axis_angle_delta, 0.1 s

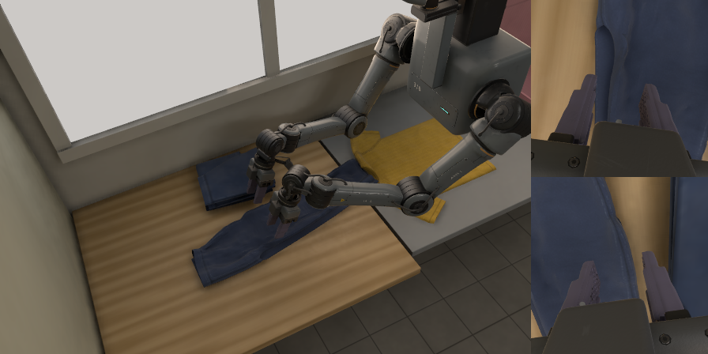R 660 -128 96, 38 6 -92, 3 -100 -6, 45. L 656 31 96, 38 -4 -93, 3 -100 6, 45. Base. Camera 979 932 1355, -22 -65 -73, -91 41 -9

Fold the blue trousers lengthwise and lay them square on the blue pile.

right position: 0.0 0.0 -0.2; rotation: 0.28 0.96 0.00 0.3; gripper: 5.2
left position: 0.0 0.0 -0.2; gripper: 6.2
base: 0.0 0.0 0.0
